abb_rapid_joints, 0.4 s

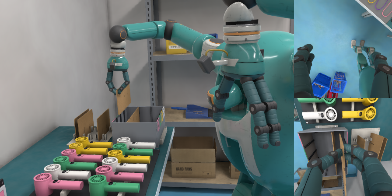R joints 103 107 -86 112 103 -86 56, 386 -444 239, 7 -5 -100, 88 -48 8, 0, tips 0 -7 144, 12 6 146, -12 7 146. L joints 91 99 -54 115 -66 103 -47, 360 357 316, 0 0 -100, 0 -100 0, 126, tips 0 75 145, 12 -74 147, -12 -74 147. Torso joints 470. Base. Camera 687 801 497, -32 -92 -23, -94 34 -5
T_ROB_R: MoveAbsJ [102.7,106.7,-86.0,112.4,103.0,-85.7,55.6], vmax, fine, tool0;
T_ROB_R: g_MoveTo 0.0;
T_ROB_R: Set_thumb [0.0,-7.1,143.9];
T_ROB_R: Set_index [11.5,6.4,145.6];
T_ROB_R: Set_middle [-11.5,6.6,146.0];
T_ROB_L: MoveAbsJ [91.2,99.1,-54.3,115.1,-66.0,103.0,-47.3], vmax, fine, tool0;
T_ROB_L: g_MoveTo 126.1;
T_ROB_L: Set_thumb [0.0,75.1,145.4];
T_ROB_L: Set_index [11.5,-74.0,146.6];
T_ROB_L: Set_middle [-11.5,-74.0,146.6];
Set_torso [470.5];
Set_base [0.0,0.0,0.0];

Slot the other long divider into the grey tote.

T_ROB_R: MoveAbsJ [102.6,114.8,-82.9,131.0,104.5,-85.6,67.2], vmax, fine, tool0;
T_ROB_R: Set_thumb [0.0,19.4,126.0];
T_ROB_R: Set_index [11.5,-15.1,134.1];
T_ROB_R: Set_middle [-11.5,-16.0,133.5];
T_ROB_L: MoveAbsJ [91.2,99.0,-54.3,115.0,-66.0,103.0,-47.3], vmax, fine, tool0;
Set_base [0.0,0.1,0.0];
